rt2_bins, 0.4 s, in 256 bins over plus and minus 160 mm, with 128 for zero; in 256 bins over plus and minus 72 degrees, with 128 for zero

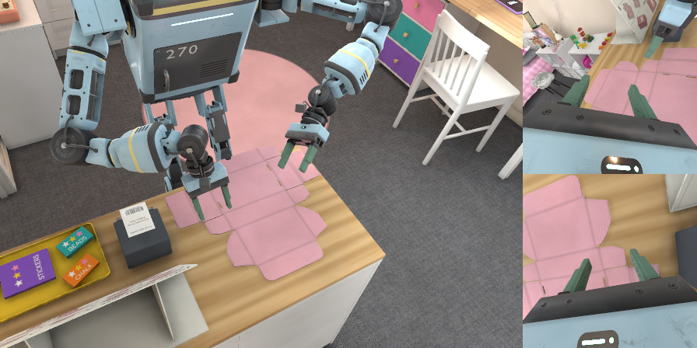R 493 -110 85, 41 10 -91, 4 -100 -9, 70. L 503 113 179, 56 -71 -43, -80 -31 -52, 70. Base. Camera 1114 -348 1034, -55 33 -77, 44 90 7

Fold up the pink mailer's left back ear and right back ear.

0 128 128 128 128 128 128 93 130 147 91 126 179 178 94 128 128 128
